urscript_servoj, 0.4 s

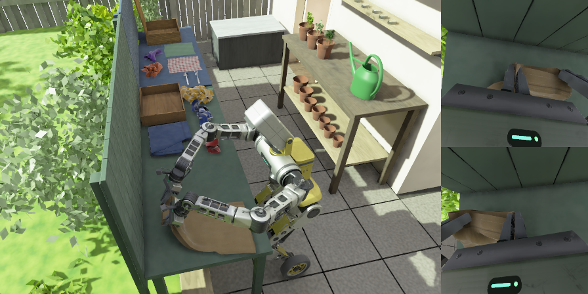R joints 104 9 -95 62 -100 64 -125, 651 5 918, 59 18 -79, 10 -98 -15, 5. L joints 102 29 -93 67 90 -60 26, 668 134 918, 56 -26 -79, -27 -95 13, 5. Torso joints 235. Base. Camera 677 1021 2112, -23 -71 -66, -94 33 -3
servoj([1.8144, 0.1528, -1.6629, 1.0741, -1.7475, 1.1095, -2.1853]) # right
rq_move(244) # right
servoj([1.7885, 0.5047, -1.6315, 1.1620, 1.5731, -1.0395, 0.4604]) # left
rq_move(244) # left
set_torso([0.235])
set_base([0.000, 0.000, 0.0000])

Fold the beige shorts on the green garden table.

servoj([1.8924, 0.2496, -1.6631, 1.3384, -1.8079, 1.1395, -1.9999]) # right
rq_move(255) # right
servoj([1.8524, 0.6489, -1.6200, 1.4324, 1.5011, -1.0463, 0.6226]) # left
rq_move(255) # left
set_base([0.000, 0.000, -0.0003])
